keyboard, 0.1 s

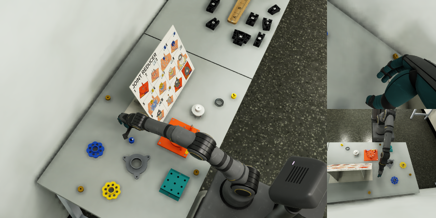R -113 1543 807, 0 100 1, -63 -1 78, 38, tips 12 14 104, 17 64 105, 4 65 105. Base. Camera 1598, 4 86 51, 100 -4 0

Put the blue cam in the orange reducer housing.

> d4 s6 q1
